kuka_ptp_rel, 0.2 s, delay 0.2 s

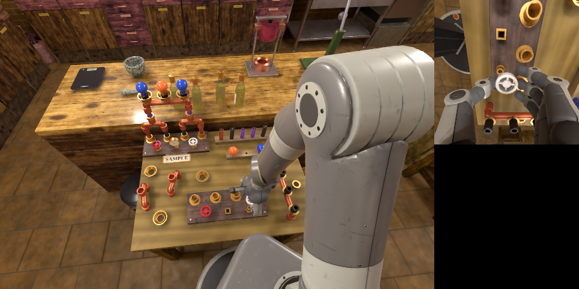R joints -47 28 -6 141 11 12 -14, 314 223 120, 2 2 -100, 79 62 2, 43, tips 0 -34 176, 30 27 178, 0 32 178, -30 30 177. Torso joints 844. Base. Head 32 55. Camera 0 195 922, 48 30 -82, 53 -85 0

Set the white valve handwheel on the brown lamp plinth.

PTP_REL {A1 0.00, A2 0.27, A3 0.15, A4 0.23, A5 0.17, A6 -0.40, A7 0.10}
GRIP(27.4)
